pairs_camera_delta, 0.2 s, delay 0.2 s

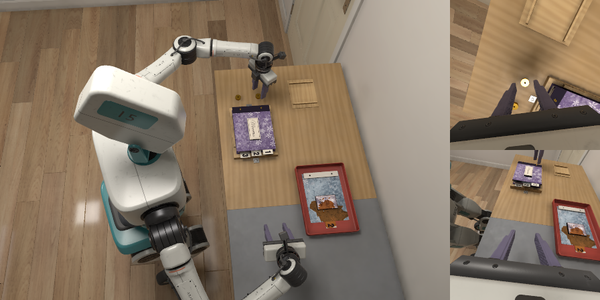R 177 275 1291, -7 -29 95, 100 -7 5, 54. L 150 -258 1609, -1 43 90, 59 74 -34, 48. Base. Camera 2193, 1 -42 -91

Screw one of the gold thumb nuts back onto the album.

L: position x=+0 y=+12 z=+27 rotation rx=+0.2 ry=-6.5 rz=-13.9 grip=-4 | base forward=+0 left=+0 turn_left=+0.0
